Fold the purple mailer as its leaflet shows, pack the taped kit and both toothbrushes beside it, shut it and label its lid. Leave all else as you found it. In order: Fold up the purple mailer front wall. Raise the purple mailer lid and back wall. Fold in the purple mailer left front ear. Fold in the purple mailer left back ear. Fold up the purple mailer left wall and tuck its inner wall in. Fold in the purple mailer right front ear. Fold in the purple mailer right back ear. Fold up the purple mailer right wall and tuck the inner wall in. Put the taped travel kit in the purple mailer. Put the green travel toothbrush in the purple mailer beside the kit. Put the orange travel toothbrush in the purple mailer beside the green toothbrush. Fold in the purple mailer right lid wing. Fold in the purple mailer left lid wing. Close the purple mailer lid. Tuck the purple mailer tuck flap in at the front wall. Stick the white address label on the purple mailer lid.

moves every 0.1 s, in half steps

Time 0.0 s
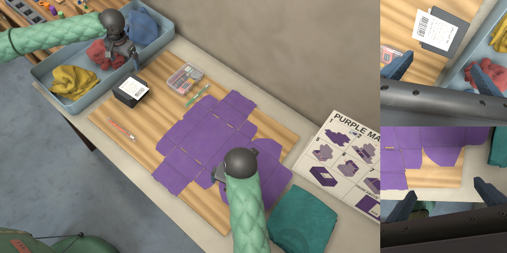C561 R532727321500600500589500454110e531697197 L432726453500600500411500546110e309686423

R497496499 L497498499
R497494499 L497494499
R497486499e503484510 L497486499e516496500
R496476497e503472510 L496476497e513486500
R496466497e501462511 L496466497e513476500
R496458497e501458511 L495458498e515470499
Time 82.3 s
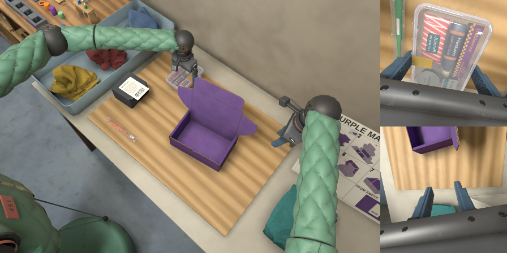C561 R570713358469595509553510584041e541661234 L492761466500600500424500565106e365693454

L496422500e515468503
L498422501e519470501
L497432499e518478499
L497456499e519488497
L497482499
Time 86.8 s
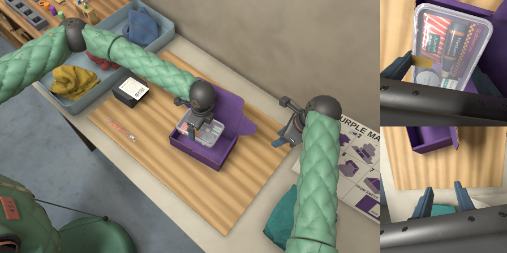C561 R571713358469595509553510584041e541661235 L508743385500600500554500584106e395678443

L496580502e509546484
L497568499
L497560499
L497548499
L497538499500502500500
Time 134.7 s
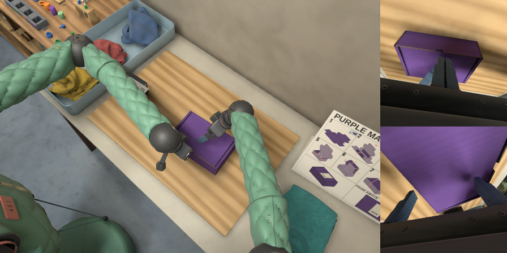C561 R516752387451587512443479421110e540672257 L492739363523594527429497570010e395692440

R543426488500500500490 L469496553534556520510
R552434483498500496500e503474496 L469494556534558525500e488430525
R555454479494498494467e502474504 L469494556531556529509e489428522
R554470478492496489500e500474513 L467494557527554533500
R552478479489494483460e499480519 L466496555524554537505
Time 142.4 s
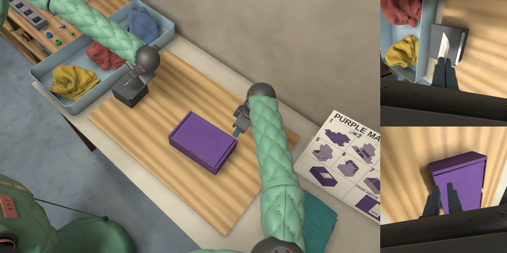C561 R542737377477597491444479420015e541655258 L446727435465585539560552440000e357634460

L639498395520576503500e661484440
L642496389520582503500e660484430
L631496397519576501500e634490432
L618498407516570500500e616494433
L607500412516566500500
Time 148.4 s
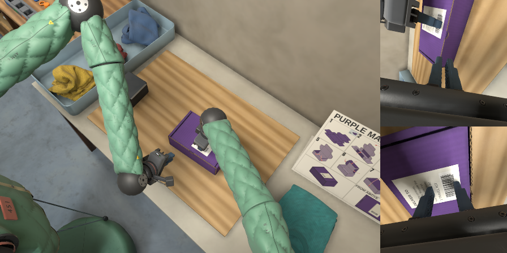C561 R512753373489599509440500420039e541660250 L482737354546564561461577449008e422630418

R496508497511502492500
R496506497508502493500
hold
hold
R497498499496500502500 L489488508500500500511
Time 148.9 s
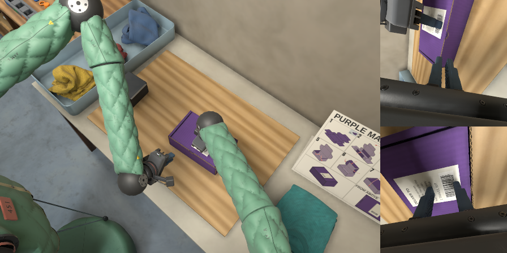C561 R511753373494599514439507421038e542660248 L482737354546564561461577449008e422630418

R496486497496500505500 L482480517500500500530
R498466496497500504500e500488504 L474470523
R503446494498500501500 L469466526499500498528
R515434481 L469470523
R529430466500500500512 L476476520
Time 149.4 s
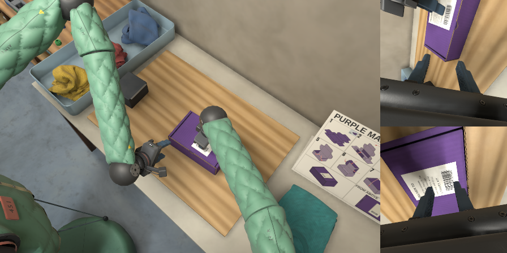C561 R513744371491599511439504421038e542656245 L476731360547564561461577449050e415624424

R549424448502500499500e499474435 L487486509
R561420435502500499500e496472425
R561426435503500496500e493480424
R548442447503500496500e493488440
R529464469 L496498502
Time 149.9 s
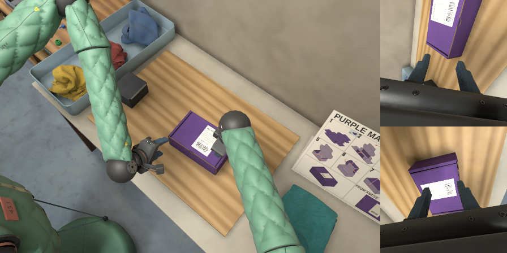C561 R528726356493599514439507421050e540649224 L475729361546564561461577449050e413623425

R507484492
R496498502500500500500
hold
hold
hold
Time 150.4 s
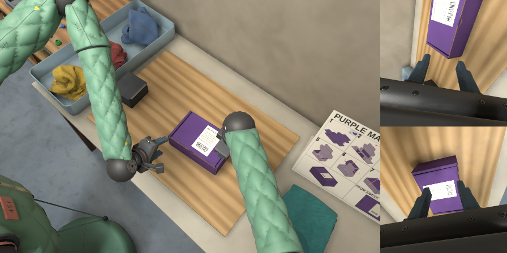C561 R529724355493599514439507421050e540648222 L475729361546564561461577449050e413623425

hold
hold
hold
hold
hold
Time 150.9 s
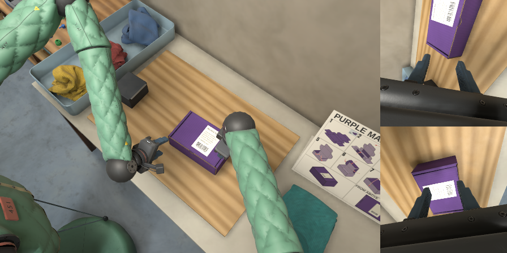C561 R529724355493599514439507421050e540648222 L475729361546564561461577449050e413623425

hold
hold
hold
hold
hold
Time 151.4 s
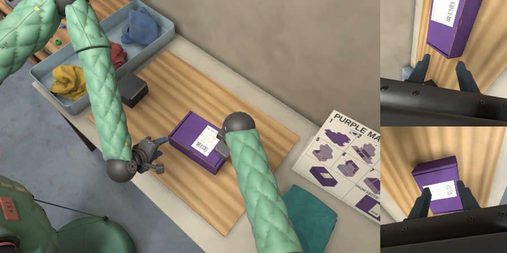C561 R529724355493599514439507421050e540648222 L475729361546564561461577449050e413623425

done
